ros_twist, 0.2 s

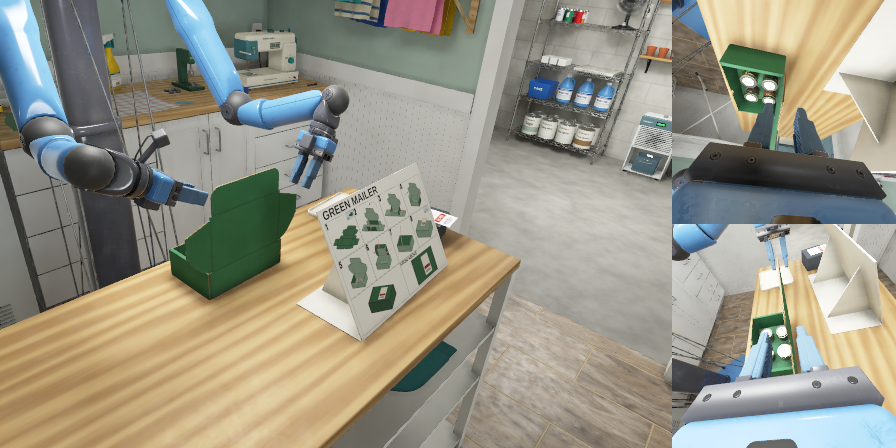R 590 -92 285, -6 87 -49, 100 6 -2, 36. L 576 226 223, 4 -52 -85, 100 6 0, 30. Base. Camera 1361 -560 711, -56 67 -48, 74 67 8

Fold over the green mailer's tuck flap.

right_twist: {linear: {x: 0.003, y: 0.063, z: -0.037}, angular: {x: -0.01, y: -0.04, z: 0.04}}
right_gripper: {position: 0.036}
left_twist: {linear: {x: 0.000, y: 0.000, z: 0.000}, angular: {x: 0.00, y: 0.00, z: 0.00}}
left_gripper: {position: 0.030}
cmd_vel: {linear: {x: 0.000, y: 0.000}, angular: {z: 0.00}}
